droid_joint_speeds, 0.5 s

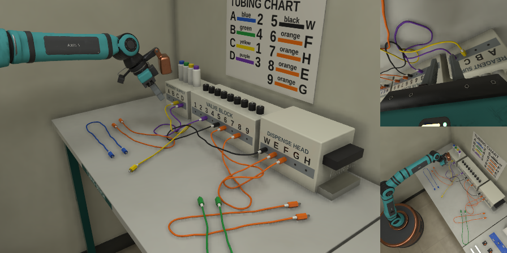R joints 1 16 82 -17 55 35, 924 -73 965, 45 -25 -86, 50 87 1, 27. Camera 196 -1045 1384, 61 68 -42, 73 -68 -3

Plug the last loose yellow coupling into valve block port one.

[0.06, 0.01, -0.02, -0.29, 0.67, 1.38, 0.75]
